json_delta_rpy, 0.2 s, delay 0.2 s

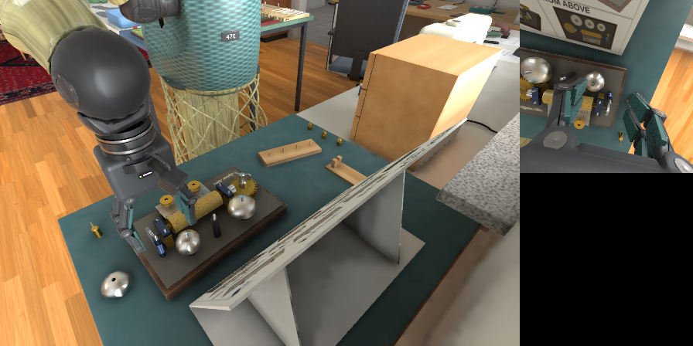R 750 -366 130, 0 1 -100, 15 -99 -1, 72. Base. Camera 1069 -358 470, -67 35 -65, 47 88 -1

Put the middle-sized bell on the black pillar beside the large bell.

{"arm": {"position": {"x": -2.0, "y": -12.0, "z": -0.1}, "rotation": {"roll": -0.2, "pitch": 0.1, "yaw": -8.1}}}
